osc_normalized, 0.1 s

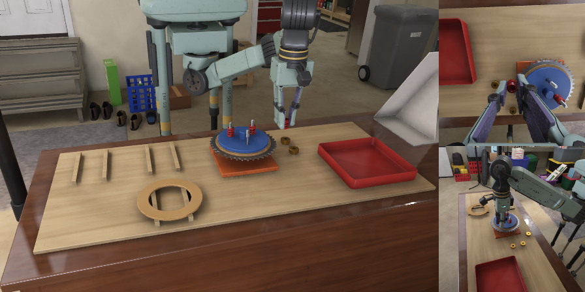R 792 95 144, 0 -1 -100, -5 -100 1, 17. Base. Camera 1520 -257 520, -84 21 -50, 24 97 1

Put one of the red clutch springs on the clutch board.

[0.016, 0.096, -0.109, -0.003, 0.004, -0.158, 0.80, 0.000, 0.000, 0.000]
